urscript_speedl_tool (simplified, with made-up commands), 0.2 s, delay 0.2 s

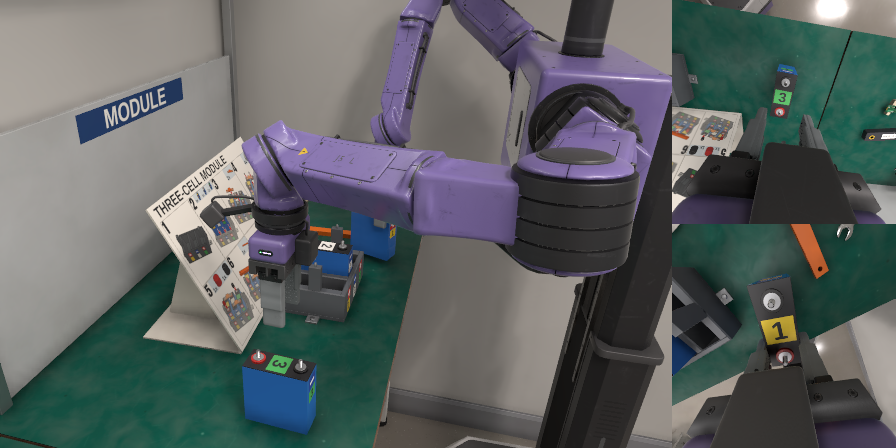R 128 526 1118, 1 100 0, 56 -1 83, 40. L -61 424 614, 0 100 1, -28 1 -96, 46. Base. Camera 1435, 1 44 90, 100 -3 0

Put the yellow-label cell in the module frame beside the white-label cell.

right: speedl(in_tool([-0.007, -0.113, -0.194, 0.00, 0.01, -0.17]), a=5)
right: rq_move(174)
left: speedl(in_tool([0.000, 0.000, 0.000, 0.00, 0.00, 0.00]), a=5)
left: rq_move(131)
set_base([0.000, 0.000, 0.00])
